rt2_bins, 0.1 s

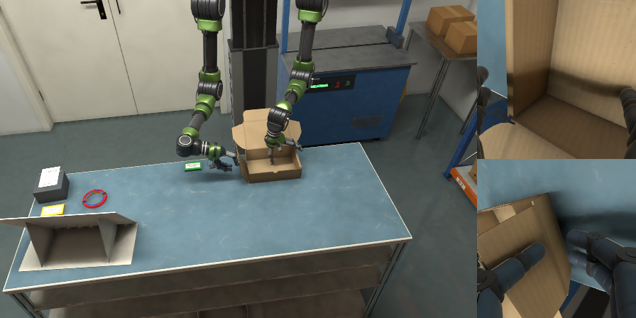R 466 -195 882, 2 64 -77, -22 -75 -63, 21, tips 0 -20 145, 12 19 147, -12 19 147. L 414 62 854, 2 48 -88, 2 -88 -48, 126, tips 0 75 145, 12 -74 146, -12 -74 146. Base. Camera 1649 -311 2055, -72 9 -69, 15 99 -3

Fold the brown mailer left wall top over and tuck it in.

0 129 138 129 127 123 134 211 128 128 128 128 128 128 128 128 128 128 128 128 128 128 128 0 128 128 128 128 128 128 128 128 128 128 128 128
